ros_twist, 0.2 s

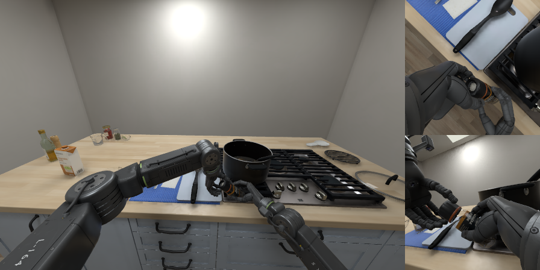R 596 -107 121, 36 83 -43, 88 -15 46, 36, tips 14 15 104, 18 64 106, 3 63 106, -11 63 102, -23 62 92. L 591 -62 157, 14 -76 -64, -25 -65 72, 47, tips 13 -9 104, 18 -69 106, 3 -69 106, -10 -69 102, -23 -71 92. Camera 148 3 543, 93 5 -36, 5 -100 0

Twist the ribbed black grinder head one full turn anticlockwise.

right_twist: {linear: {x: 0.000, y: -0.002, z: 0.000}, angular: {x: 0.00, y: 0.00, z: 0.00}}
right_gripper: {position: 0.021}
right_thumb: {thumb_x: 0.000, thumb_y: 0.000, thumb_z: 0.000}
right_index: {index_x: 0.000, index_y: 0.000, index_z: 0.000}
right_middle: {middle_x: 0.000, middle_y: 0.000, middle_z: 0.000}
right_ring: {ring_x: 0.000, ring_y: 0.000, ring_z: 0.000}
right_little: {little_x: 0.000, little_y: 0.000, little_z: 0.000}
left_twist: {linear: {x: 0.001, y: -0.004, z: 0.000}, angular: {x: 0.20, y: -1.34, z: -1.13}}
left_gripper: {position: 0.051}
left_thumb: {thumb_x: 0.000, thumb_y: 0.000, thumb_z: 0.000}
left_index: {index_x: 0.000, index_y: 0.000, index_z: 0.000}
left_middle: {middle_x: 0.000, middle_y: 0.000, middle_z: 0.000}
left_ring: {ring_x: 0.000, ring_y: 0.000, ring_z: 0.000}
left_little: {little_x: 0.000, little_y: 0.000, little_z: 0.000}
